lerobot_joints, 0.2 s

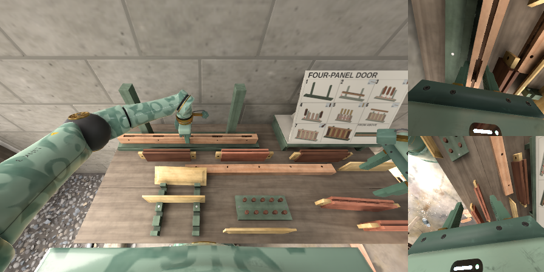R joints 109 105 -98 133 -129 116 -89, 282 -440 251, 0 0 -100, 98 -20 0, 62. L joints 77 12 -89 61 -134 94 -67, 556 77 70, 0 0 -100, -100 0 0, 30. Torso joints 331. Base. Head 0 51. Camera 145 0 601, 62 0 -78, 0 -100 0
{"right_j1.pos": 108.9, "right_j2.pos": 104.7, "right_j3.pos": -98.0, "right_j4.pos": 132.9, "right_j5.pos": -128.6, "right_j6.pos": 116.3, "right_j7.pos": -88.8, "right_grip.pos": 56, "left_j1.pos": 77.4, "left_j2.pos": 11.7, "left_j3.pos": -89.2, "left_j4.pos": 61.2, "left_j5.pos": -133.6, "left_j6.pos": 93.6, "left_j7.pos": -67.1, "left_grip.pos": 27, "t1.pos": 331.4, "forward.pos": 0.0, "left.pos": 0.0, "turn_left.pos": 0.0, "pan.pos": -0.1, "tilt.pos": 51.5}

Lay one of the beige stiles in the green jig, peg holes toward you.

{"right_j1.pos": 108.9, "right_j2.pos": 104.8, "right_j3.pos": -98.0, "right_j4.pos": 133.0, "right_j5.pos": -128.6, "right_j6.pos": 116.3, "right_j7.pos": -88.8, "right_grip.pos": 56, "left_j1.pos": 77.5, "left_j2.pos": 11.3, "left_j3.pos": -89.1, "left_j4.pos": 59.9, "left_j5.pos": -133.3, "left_j6.pos": 93.4, "left_j7.pos": -67.9, "left_grip.pos": 18, "t1.pos": 331.5, "forward.pos": 0.0, "left.pos": 0.0, "turn_left.pos": 0.0, "pan.pos": -0.2, "tilt.pos": 51.3}
